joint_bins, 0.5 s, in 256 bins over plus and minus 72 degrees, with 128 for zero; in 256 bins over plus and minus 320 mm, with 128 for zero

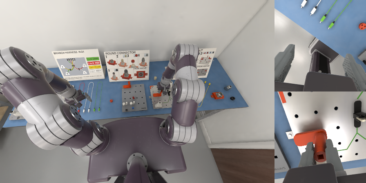R joints 11 47 21 100 0 12 -10, 422 -258 91, 0 0 -100, -1 -100 0, 23. L joints 32 8 34 115 0 22 -6, 306 344 226, 0 0 -100, 45 -89 0, 94. Torso joints 875. Base. Camera 8 -7 871, 49 -4 -87, -9 -100 0

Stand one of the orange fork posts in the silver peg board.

128 132 128 125 128 127 128 0 128 128 128 128 128 128 128 255 128 128 128 128
